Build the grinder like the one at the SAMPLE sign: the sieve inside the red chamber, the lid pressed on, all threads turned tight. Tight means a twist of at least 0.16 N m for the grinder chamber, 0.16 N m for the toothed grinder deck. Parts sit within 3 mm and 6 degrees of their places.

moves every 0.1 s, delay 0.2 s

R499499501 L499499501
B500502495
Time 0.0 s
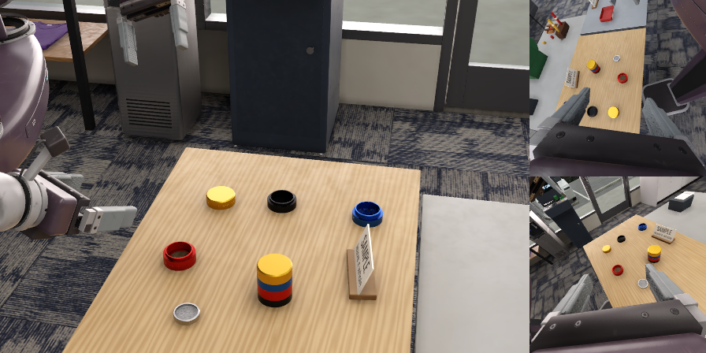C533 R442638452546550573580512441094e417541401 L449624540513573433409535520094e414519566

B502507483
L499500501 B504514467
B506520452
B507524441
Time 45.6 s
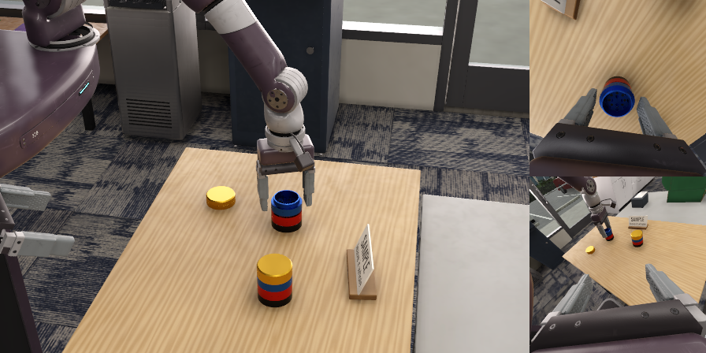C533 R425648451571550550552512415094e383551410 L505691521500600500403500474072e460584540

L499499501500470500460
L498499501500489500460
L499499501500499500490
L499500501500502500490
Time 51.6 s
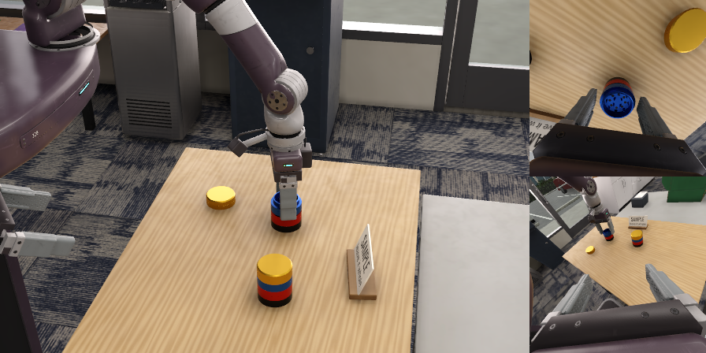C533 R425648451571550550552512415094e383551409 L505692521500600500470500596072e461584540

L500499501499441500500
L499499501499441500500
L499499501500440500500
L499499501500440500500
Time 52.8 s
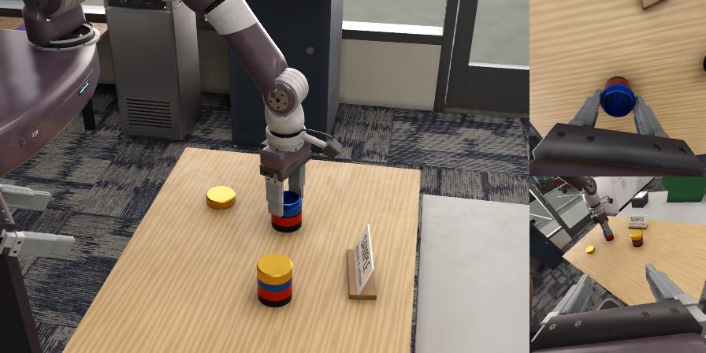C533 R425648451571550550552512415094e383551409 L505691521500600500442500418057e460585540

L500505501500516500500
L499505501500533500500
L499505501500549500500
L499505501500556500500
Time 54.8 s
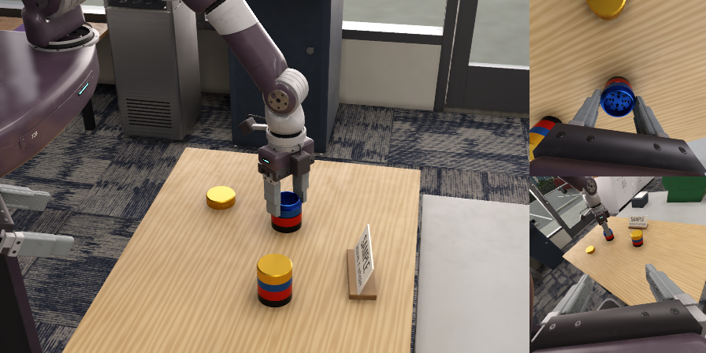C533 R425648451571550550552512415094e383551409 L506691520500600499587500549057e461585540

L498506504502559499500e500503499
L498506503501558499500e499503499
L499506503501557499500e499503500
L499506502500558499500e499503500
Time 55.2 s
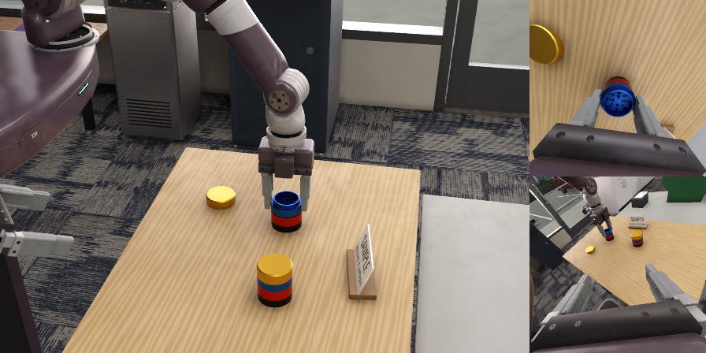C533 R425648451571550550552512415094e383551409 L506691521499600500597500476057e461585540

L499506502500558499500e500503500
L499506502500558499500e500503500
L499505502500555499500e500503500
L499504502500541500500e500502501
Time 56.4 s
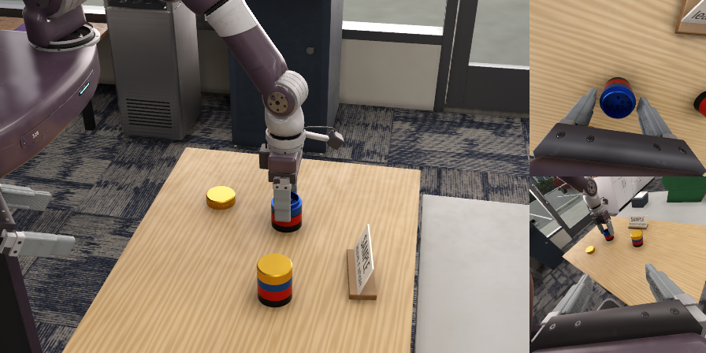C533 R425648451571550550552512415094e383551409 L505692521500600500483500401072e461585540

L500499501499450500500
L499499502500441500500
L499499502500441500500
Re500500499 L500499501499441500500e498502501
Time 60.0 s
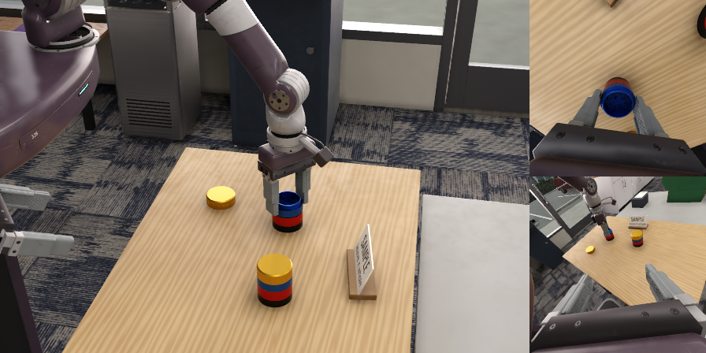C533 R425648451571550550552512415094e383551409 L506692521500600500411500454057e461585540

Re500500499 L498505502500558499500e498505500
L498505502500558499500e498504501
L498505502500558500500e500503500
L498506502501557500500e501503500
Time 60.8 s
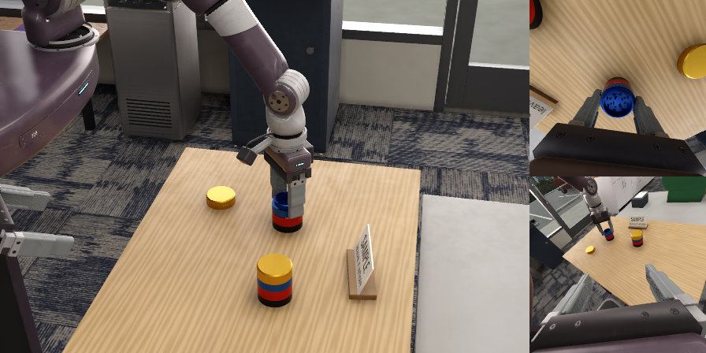C533 R425648451571550550552512415094e383551408 L506692521500600500467500594057e461585540

L497505503501558500500e501504500
L497505503501558500500e501504500
L498505503501558500500e501504500
L498505503502558500500e501504499
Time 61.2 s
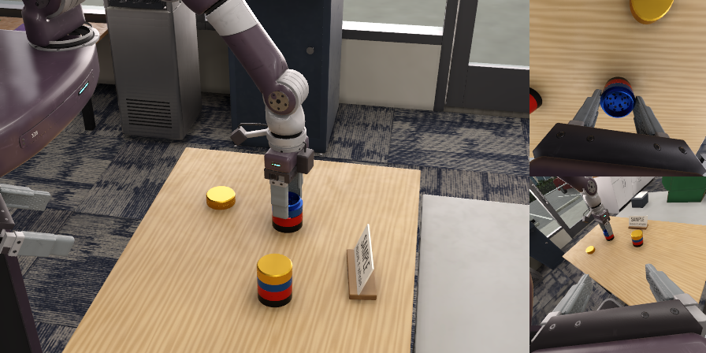C533 R425648451571550550552512415094e383551408 L506692521501600499550500587057e461585540

L498505503502558500500e500504499
L498505503501558499500e500503499
L498505503501558499500e500503499
L498505503501558499500e500503499
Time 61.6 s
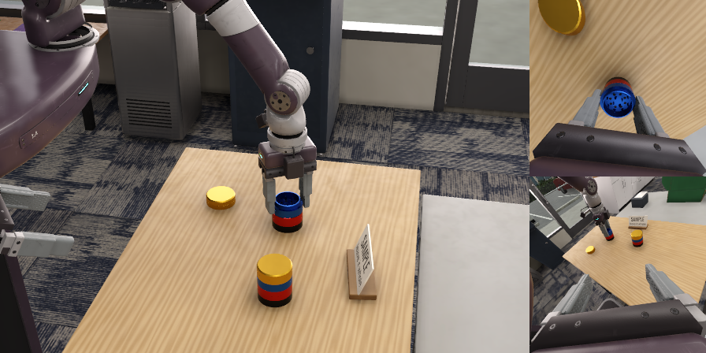C533 R425648451571550550552512415094e383551409 L506692521499600499598501518057e461585540

L498505503501558499500e500503500
L498505503500558499500e500503500
L498505503500558499500e500503500
L498505503500557499500e500503500
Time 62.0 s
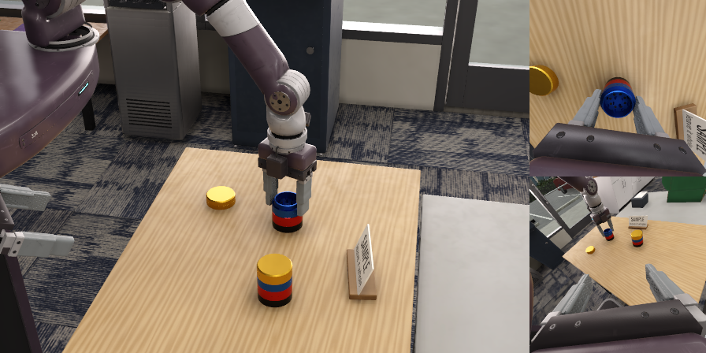C533 R425648451571550550552512415094e383551408 L506692521500600500578500438057e461585540

L498505502500555500500e500503500
L498504502500541500500e500502500
L498502502500524500515e500501500
L498502502500511500500
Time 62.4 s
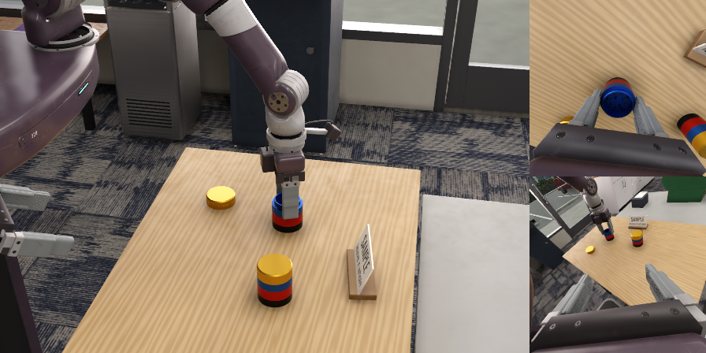C533 R425648451571550550552512415094e383551408 L506692521500600500505500400057e461585540

hold
L499499502500501500500
hold
L499499501
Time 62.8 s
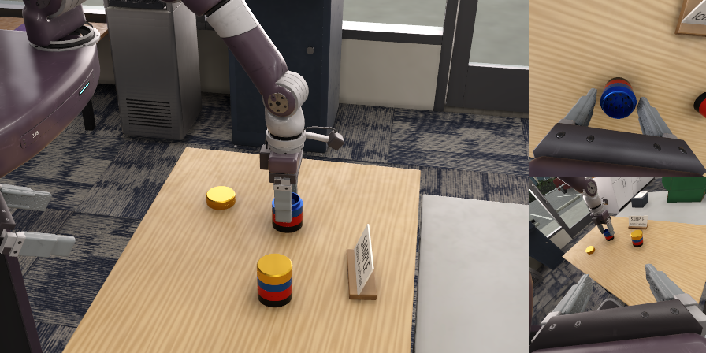C533 R425648451571550550552512415094e383551408 L506693521500600500483500401072e461585540

hold
hold
hold
R492508501493490499500 L499499501500486500500
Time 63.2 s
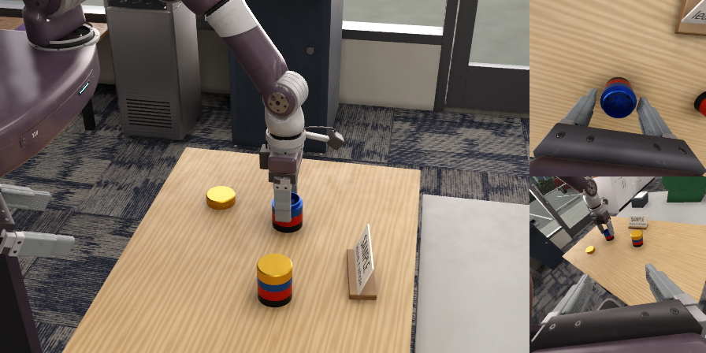C533 R425648451571550550552512415094e383551408 L506693521500600500483500402072e461585540

R484518500486478499500 L499499501500473500500
R477527497481468498500 L500499501500469500500
R473533494477460496500 L500500501500468500500
R474534491476456495500 L500500501499468500500
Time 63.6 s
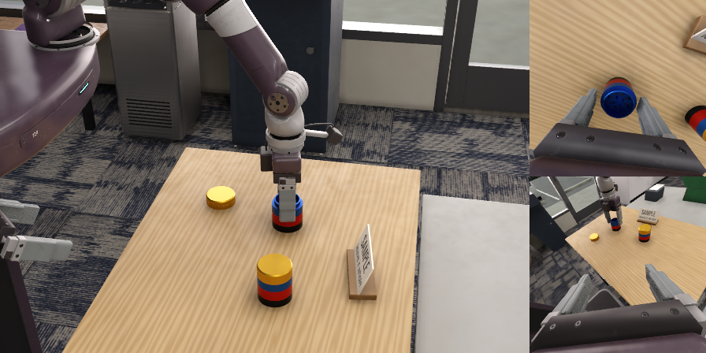C533 R419655450556558559574497433094e386553407 L506692521500600500514500401072e461585540

R477532489476454494500 L499499501499469500500
R480531484476452493500 L499499502500469500500
R482530479476450491500e519503501 L499499502500468500500e498503501
R487529473477450490500 L500499501500468500500
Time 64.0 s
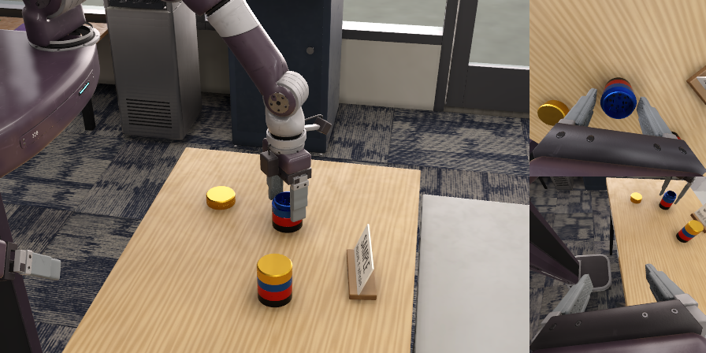C533 R410669444521575562597474499094e396556407 L506692521500600500558500419072e461585540

R493527469477450490497 L499499501500468500500
R500525465477450489500 L499499501499469500500
R507523462478449489500 L500499501499468500500
R517521460479450489500 L500499501500468500500
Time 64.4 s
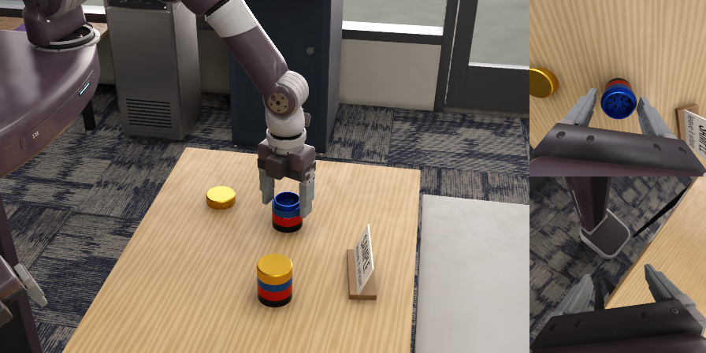C533 R406680433498590543570470565091e404558408 L506692521500600500587500450072e461585540

R527520458479450488500 L499500501500469500500
R536516459480450488500 L499500501500469500500
R543512462480451488500 L499499501499468500500
R549508468480451487500 L499499501499468500500
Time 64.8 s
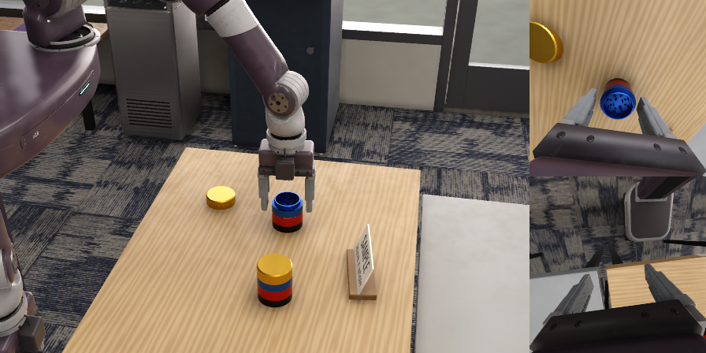C533 R415690415495599511501489599091e414562411 L506692521500600500600500496072e461585540

R553505475480451487500 L499499501500468500500
R557502483480452487500 L499499501500468501500
R560498491480454487497 L500499501499468500500
R560495500481457487500 L500499502499469500500
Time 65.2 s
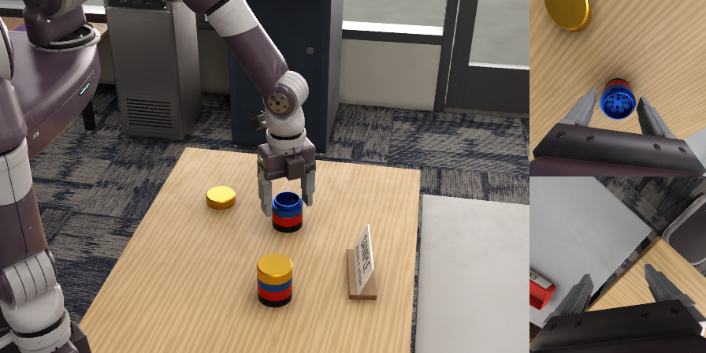C533 R437694402515598485435521573091e422567414 L506692521500600500590500543072e461585540

R560492507483459487500 L499499502500469500500
R559490515483458487500 L499499501500468500500
R557489521482459486500 L499499500500469500500
R554488528482460485500 L499499501499469500500
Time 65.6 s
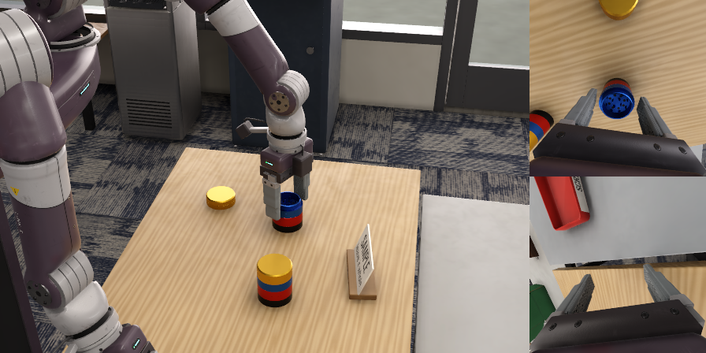C533 R463692403545587480413548512088e430572418 L506692521500600500560500580072e461585540

R550486534482460484497 L499499501499468500500
R545485541483461484497 L499499501500468500500
R540485546484462484500 L499500501500468500500
R534484551484462482500 L500499501499468500500
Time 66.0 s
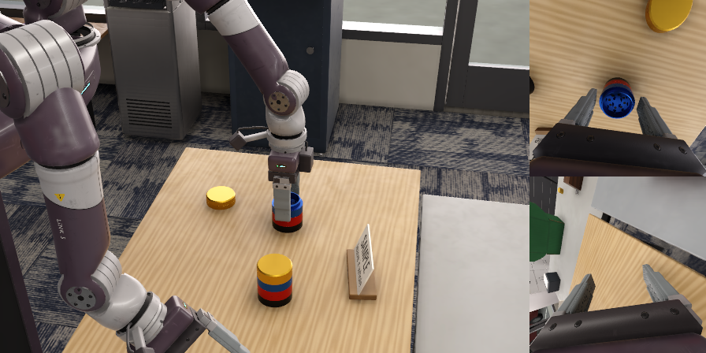C533 R486687416570571494437559450085e436576423 L506692521500600500516500599072e461584540

R527484555485462481500 L500499501499469500500
R519485558486463480500 L500499501500469500500
R512485560486463479500 L499499501500468500500
R505486562488463479500 L499499501499468500500
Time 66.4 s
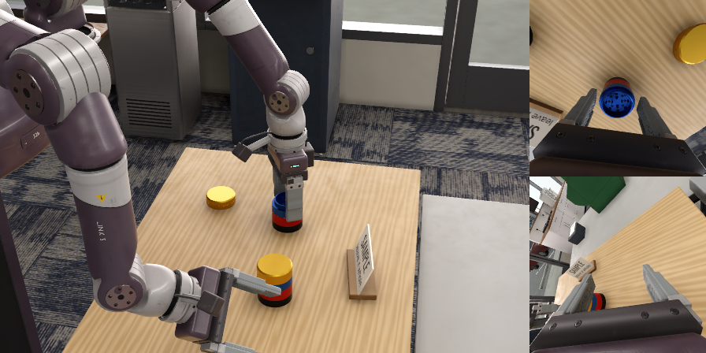C533 R500681438582552524491552415085e441581428 L506692521500600500469500595072e462584539

R499487563490465479500 L499499501499469500500
R494488563491466479500 L499499501500469500500
R490489561493467480500 L499499500500469500500
R486490559495467481500 L499499500500468500500
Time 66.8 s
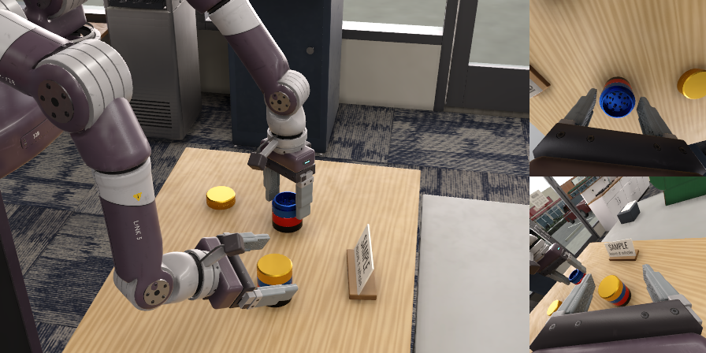C533 R502675464573535558550531419085e446587434 L506692521500600500429500570072e462584540

R485491554496469482500 L499499501500468500500
R487492541497475486500 L499499501499469500500
R490495528499482490500 L500499501499470500460
R494497515500491494500 L499498500500482500460
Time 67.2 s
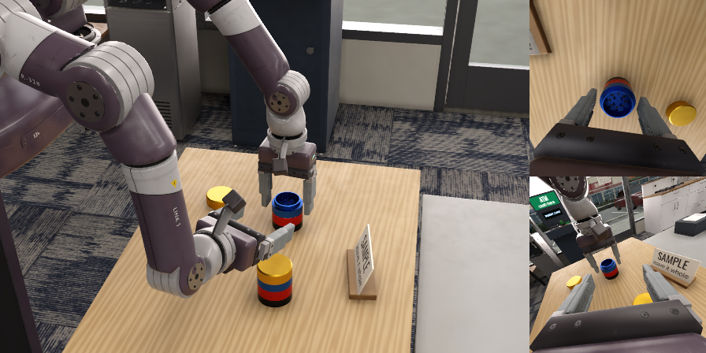C533 R496671488548524585586506449085e450591442 L506692521500600500404500529072e462584539

R497498505500497498500 L499499500500494500460
L499499500500499500490
R499499500 L499498500500500500490
L499498500500501499490
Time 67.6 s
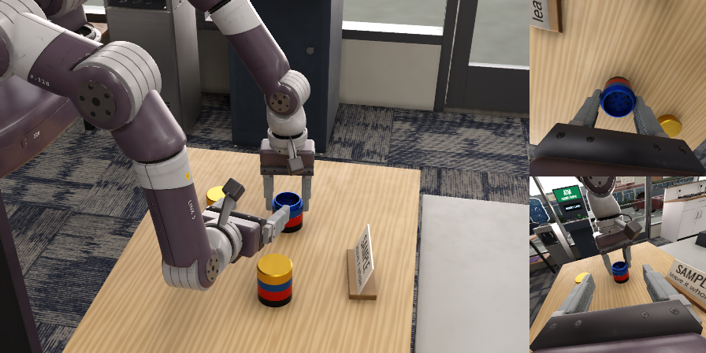C533 R494670493539521590592500460085e452592446 L506692521500600500400500506057e462584539

Le495508502
L499499501500500500500
L499499501
hold
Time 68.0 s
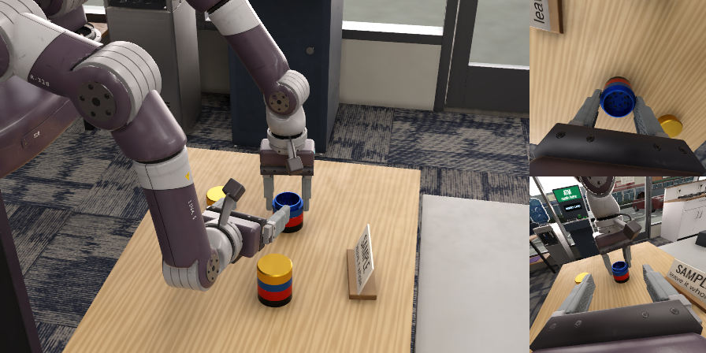C533 R494670493539521590592500460085e452592446 L506692521500600500400500507057e461584540

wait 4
R498499501 L498498500
R498498501
hold
hold
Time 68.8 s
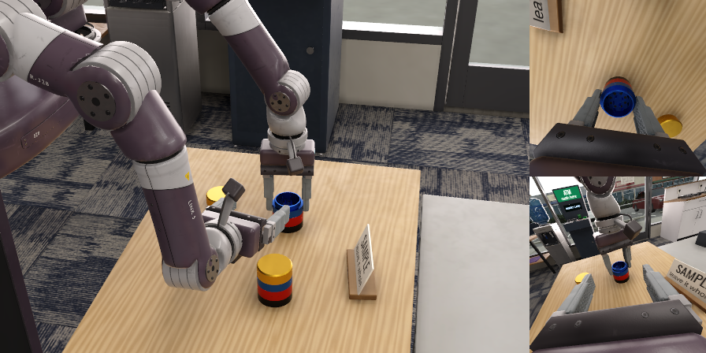C533 R494670493539521590592500460085e452592446 L506692521500600500400500507057e461584540

hold
R502501508 L499489501
R506503516 L499477501
R509504523 L499467501
R511505528 L499461501
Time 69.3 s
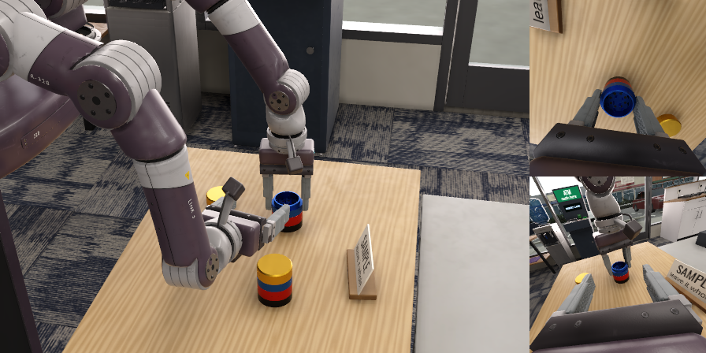C533 R495671495539521590592500460085e453593448 L506689521500600500400500507057e460581540

R512505529 L499458500
R511505527500500500500 L499460500
R509504521 L499468500
R506503515 L499478500
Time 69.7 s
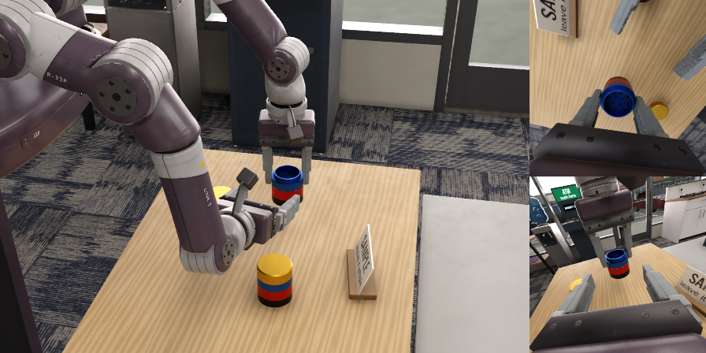C533 R499673505539521590592500460085e455595456 L506675521500600500400500507057e457572541

R503500508 L499489500
L499495500
hold
hold
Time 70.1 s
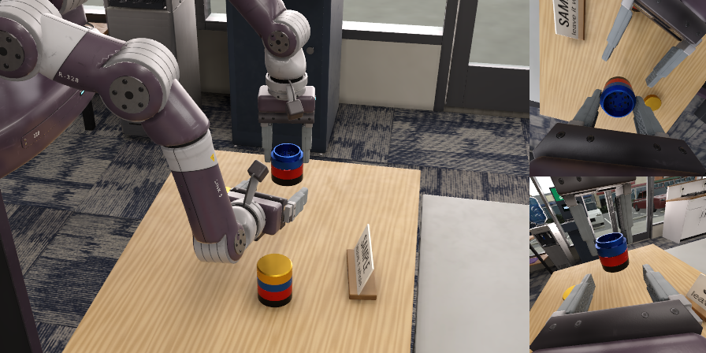C533 R502675512539521590592500461085e456598461 L506666521500600500400500507057e455566542

hold
hold
R502501507500500500495
R504502515
R506502519500500500494
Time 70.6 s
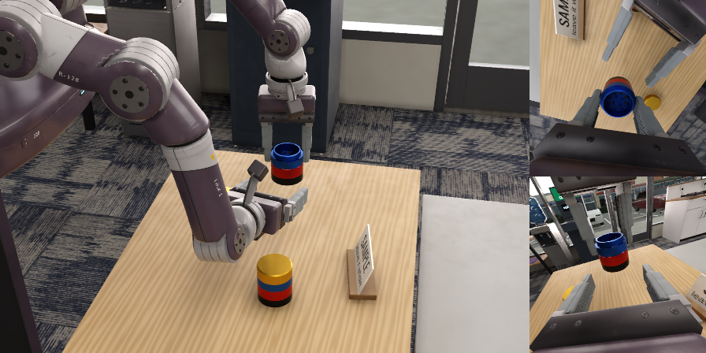C533 R503675513539521590592500460085e456597461 L506666521500600500400500507057e455565542

R506502520
R505502518500500500497
R504502513
R502501507
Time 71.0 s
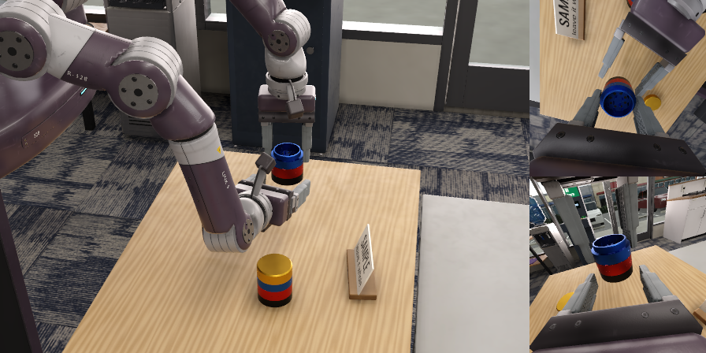C533 R505676521538521590592500461071e457599467 L506666521500600500400500507057e455565542

R500499502
hold
R499499500500500499494
R499499500
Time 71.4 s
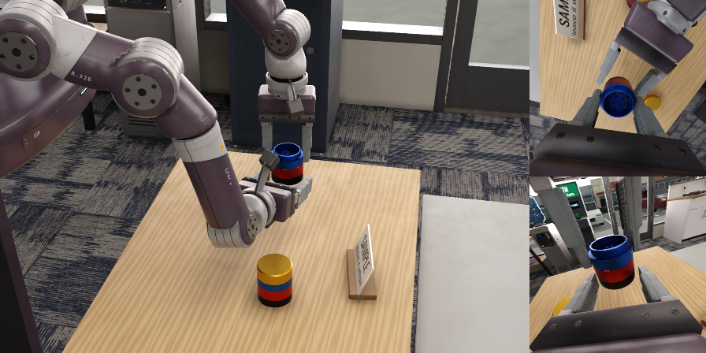C533 R506677524538521590592501461071e457601470 L506666521500600500400500507057e455565542

R499499500500500500494
hold
R499498500500500500494
hold
